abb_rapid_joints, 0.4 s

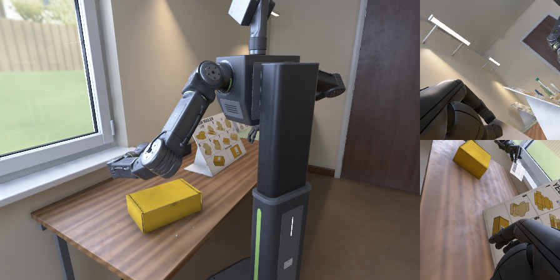R joints -42 79 6 132 -92 41 130, 282 -253 157, 0 0 -100, 25 97 0, 80, tips 13 -7 104, 17 86 105, 3 86 105, -11 86 102, -24 85 87. L joints -27 40 15 90 145 -75 -109, 345 311 180, 42 -74 -53, -26 46 -85, 0, tips 13 -34 104, 14 -43 106, 5 -37 56, -9 -35 50, -18 -34 45. Torso joints 809. Base. Camera -647 650 552, 81 -51 -29, -54 -84 -1
T_ROB_R: MoveAbsJ [-42.5,79.5,6.5,131.5,-92.2,41.0,129.8], vmax, fine, tool0;
T_ROB_R: g_MoveTo 79.5;
T_ROB_R: Set_thumb [12.8,-6.5,104.5];
T_ROB_R: Set_index [17.5,85.6,105.4];
T_ROB_R: Set_middle [3.5,85.7,105.3];
T_ROB_R: Set_ring [-11.1,86.3,102.1];
T_ROB_R: Set_little [-23.6,85.4,87.1];
T_ROB_L: MoveAbsJ [-27.0,40.4,15.5,90.3,145.1,-74.6,-108.6], vmax, fine, tool0;
T_ROB_L: g_MoveTo 0.0;
T_ROB_L: Set_thumb [13.2,-34.1,104.3];
T_ROB_L: Set_index [14.4,-43.3,105.6];
T_ROB_L: Set_middle [5.4,-36.7,55.5];
T_ROB_L: Set_ring [-8.6,-35.1,49.5];
T_ROB_L: Set_little [-18.2,-33.8,45.3];
Set_torso [809.5];
Set_base [0.0,0.0,0.0];

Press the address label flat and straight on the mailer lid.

T_ROB_R: MoveAbsJ [-42.6,79.4,6.7,131.5,-92.1,41.1,129.6], vmax, fine, tool0;
T_ROB_R: g_MoveTo 79.2;
T_ROB_R: Set_thumb [13.0,-5.8,104.6];
T_ROB_R: Set_index [17.4,85.7,105.4];
T_ROB_R: Set_middle [3.0,85.5,105.4];
T_ROB_R: Set_ring [-10.7,85.7,102.1];
T_ROB_R: Set_little [-23.6,85.0,88.0];
T_ROB_L: MoveAbsJ [-27.0,40.4,15.5,90.3,145.1,-74.5,-108.5], vmax, fine, tool0;
T_ROB_L: g_MoveTo 0.5;
T_ROB_L: Set_thumb [15.1,-39.0,102.4];
T_ROB_L: Set_index [14.4,-37.7,103.1];
T_ROB_L: Set_middle [5.3,-36.7,56.4];
T_ROB_L: Set_ring [-8.7,-35.3,49.3];
T_ROB_L: Set_little [-17.8,-33.8,45.3];
Set_base [-85.0,82.5,1.3];
